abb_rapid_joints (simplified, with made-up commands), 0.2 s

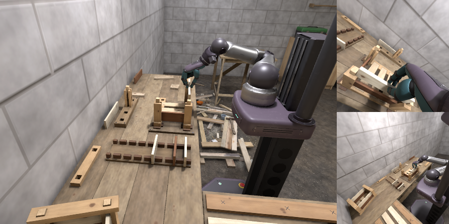R joints 109 93 112 138 83 -73 -147, 357 -152 189, 5 -1 -100, 100 -5 5, 5, tips 15 36 124, 24 56 126, 6 57 125, -10 43 55, -22 42 51. Torso joints 719. Base. Camera 393 834 606, 6 -86 -51, -100 -9 3
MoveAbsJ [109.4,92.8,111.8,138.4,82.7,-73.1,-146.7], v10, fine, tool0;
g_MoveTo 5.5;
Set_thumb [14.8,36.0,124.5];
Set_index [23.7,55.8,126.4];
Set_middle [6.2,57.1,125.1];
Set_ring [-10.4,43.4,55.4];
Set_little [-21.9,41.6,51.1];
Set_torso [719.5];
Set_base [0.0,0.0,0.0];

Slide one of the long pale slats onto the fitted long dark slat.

MoveAbsJ [109.4,93.6,110.1,139.1,80.6,-72.8,-146.5], v40, fine, tool0;
g_MoveTo 0.0;
Set_thumb [16.3,48.0,120.5];
Set_index [22.3,49.1,123.9];
Set_middle [5.8,51.8,122.6];
Set_ring [-10.7,43.7,55.2];
Set_little [-21.5,41.6,51.0];
Set_torso [718.6];
Set_base [0.0,-0.1,0.0];
